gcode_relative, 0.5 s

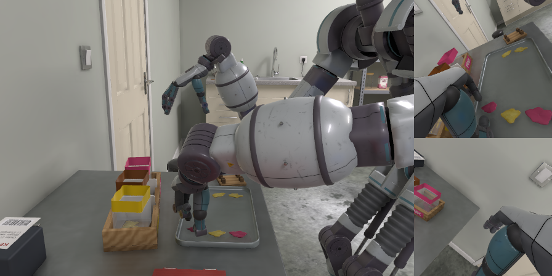R 666 -188 210, 0 0 -100, 100 0 0, 119, tips 21 -14 152, 30 130 154, 6 130 155. L 679 311 20, 1 -2 -100, -32 95 -2, 22, tips 25 -29 133, 25 -87 135, 9 -54 92. Base. Camera 713 1006 418, -10 -96 -26, -99 10 0

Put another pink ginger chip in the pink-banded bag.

T2 G91 G1 X0.0 Y0.0 Z0.0 A0.0 B0.0 C0.0 S21.4
